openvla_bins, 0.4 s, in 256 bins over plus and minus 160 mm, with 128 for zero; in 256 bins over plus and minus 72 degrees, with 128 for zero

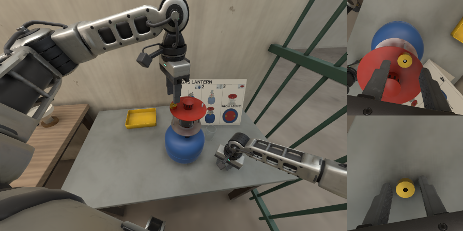R 249 252 588, 0 71 70, -82 -40 41, 40. L -1 -69 395, 0 71 70, -40 -64 65, 44. Base. Head 17 45. Camera 610, 0 -71 -71

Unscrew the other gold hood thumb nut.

128 128 128 128 128 128 92 128 135 134 128 128 128 88 128 128 128 128 128
